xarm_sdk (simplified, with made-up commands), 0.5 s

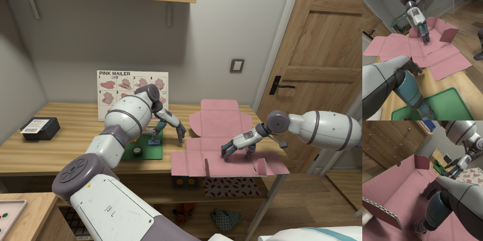R 698 -13 25, 18 0 -98, 0 100 0, 84, tips 21 5 154, 30 110 155, 6 111 154. L 791 325 56, -5 12 -99, -9 99 12, 119, tips 21 12 152, 30 -128 154, 6 -128 154. Base. Camera 89 338 649, 82 -9 -56, -7 -100 6
right.set_servo_cartesian([697.9, -12.5, 24.6, -180.0, 10.3, -179.8])
right.set_gripper_position(604)
right.move_thumb(21.2, 5.3, 153.5)
right.move_index(29.9, 109.7, 154.7)
right.move_middle(5.7, 110.7, 154.5)
left.set_servo_cartesian([790.6, 324.9, 56.2, 173.2, -1.9, -174.3])
left.set_gripper_position(850)
left.move_thumb(21.3, 12.2, 152.1)
left.move_index(30.0, -127.8, 154.2)
left.move_middle(5.6, -128.4, 154.4)
base.move(0.0, 0.0, 0.0)

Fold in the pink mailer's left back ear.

right.set_servo_cartesian([697.1, -10.6, 3.3, -176.3, 10.1, -179.2])
right.set_gripper_position(666)
right.move_thumb(21.4, 5.7, 153.5)
right.move_index(32.1, 125.2, 153.3)
right.move_middle(5.6, 110.5, 154.5)
left.set_servo_cartesian([787.4, 278.0, 72.3, 173.4, -2.6, -173.8])
left.move_thumb(21.4, 11.4, 152.6)
left.move_index(29.9, -127.9, 154.4)
left.move_middle(5.7, -128.5, 154.4)
